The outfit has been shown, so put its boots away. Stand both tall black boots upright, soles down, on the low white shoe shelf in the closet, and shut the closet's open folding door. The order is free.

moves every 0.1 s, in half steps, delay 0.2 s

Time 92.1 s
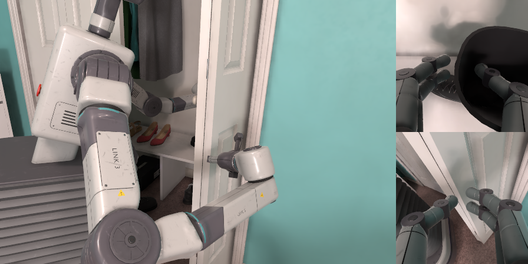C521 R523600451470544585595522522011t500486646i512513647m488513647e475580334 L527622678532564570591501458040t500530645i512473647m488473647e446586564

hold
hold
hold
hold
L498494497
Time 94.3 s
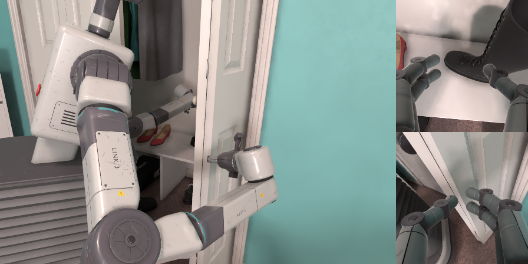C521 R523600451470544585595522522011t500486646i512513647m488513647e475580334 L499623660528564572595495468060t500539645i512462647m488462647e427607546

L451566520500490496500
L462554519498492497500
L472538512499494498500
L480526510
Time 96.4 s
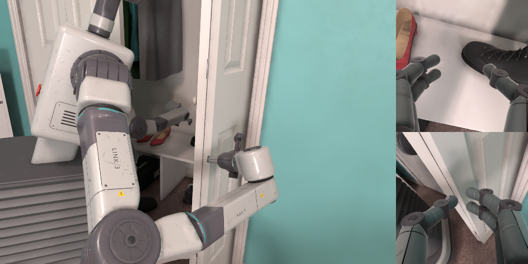C521 R523600451470544585595522522011t500486646i512513647m488513647e475580334 L485645667523564573597491478060t500539645i512462647m488462647e433607538

Le578452490
Le575446496
Le571442501
Le568436508
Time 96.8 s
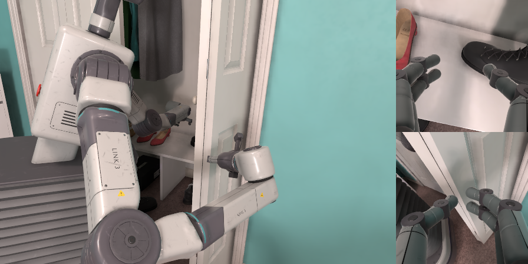C521 R523600451470544585595522522011t500486646i512513647m488513647e475580334 L485645667523564574597491478060t500539645i512462647m488462647e450599532

L497498499500498500500e561434514
Le555432518
Le550432524
Le544428529
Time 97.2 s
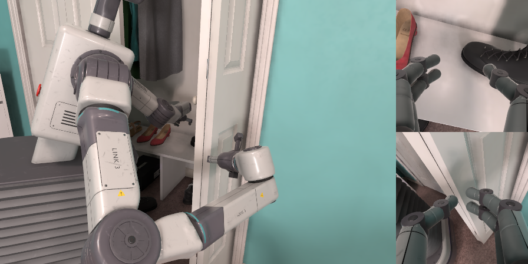C521 R523600451470544585595522522011t500486646i512513647m488513647e475580334 L485645667523563574597490478060t500539645i512462647m488462647e464586532

Le537426534
Le529428536
Le522430540
L497498499e517430543
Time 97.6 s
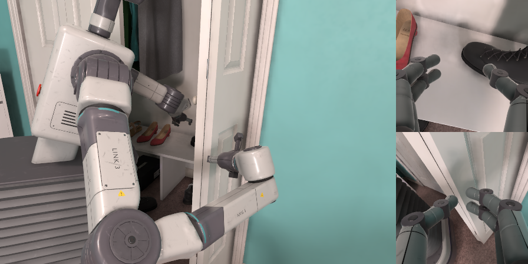C521 R523600451470544585595522522011t500486646i512513647m488513647e475580334 L485645667523563574597490478060t500539645i512462647m488462647e473572537

Le512430547
Le505434546
Le499438548
Le493444546
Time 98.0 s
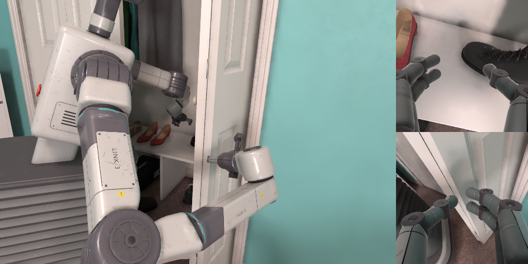C521 R523600451470544585595522522011t500486646i512513647m488513647e475580334 L485645667522563574597491479060t500539645i512462647m488462647e478558544

hold
Le496484517
hold
hold
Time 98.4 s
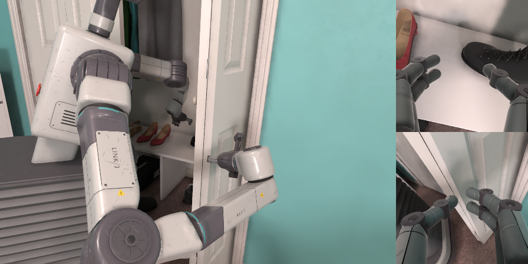C521 R523600451470544585595522522011t500486646i512513647m488513647e475579334 L485645667522563574597491479060t500539645i512462647m488462647e478548551

hold
L497504499502500496500
L497510502504498491500
L495518503504498488500
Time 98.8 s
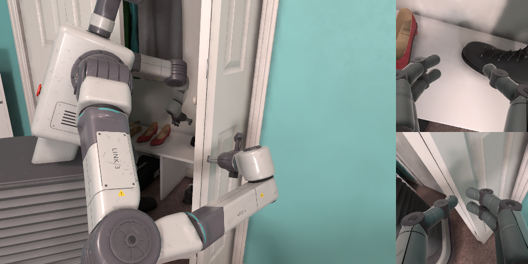C521 R523600451470544585595522522011t500486646i512513647m488513647e475580334 L485645667522563574597490479060t500539645i512462647m488462647e478547552

L493518504506498487500
L491524501507496484500
L488528500507494481500
L483530499508492483500
